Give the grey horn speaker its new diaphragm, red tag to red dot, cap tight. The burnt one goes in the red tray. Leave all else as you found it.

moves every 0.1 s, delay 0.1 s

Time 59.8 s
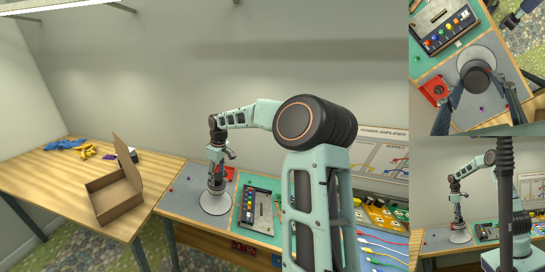C528 R514625386500600500450500413069e546525310

R501500500500446500500
R500500500500444500500
R500500501500444500500e517509505
R500500500499446500500
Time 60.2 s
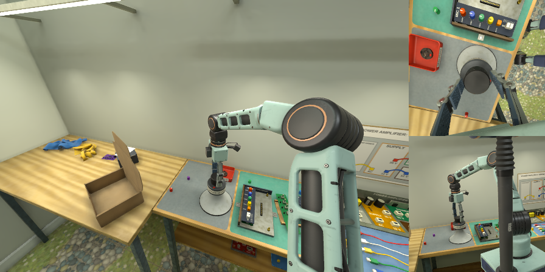C528 R514625386500600500531500405069e551528312

R501500500499446500500
R500500500500445501500
R500500500500446501500
R500501500499446500500
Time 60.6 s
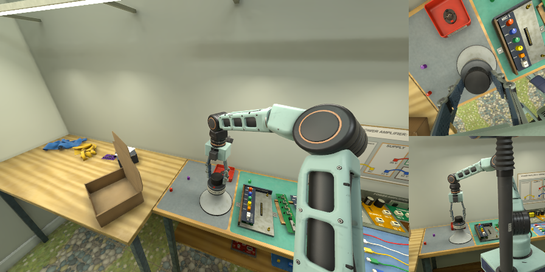C528 R514625386500600500591500459069e558532314

R500501500499448500476e515513507
R500500500500467500500
R500500500500488500500
hold
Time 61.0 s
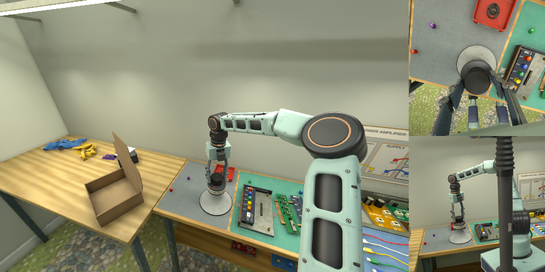C528 R514625386500600500596500526061e564536316

hold
hold
hold
R500500500500524500500
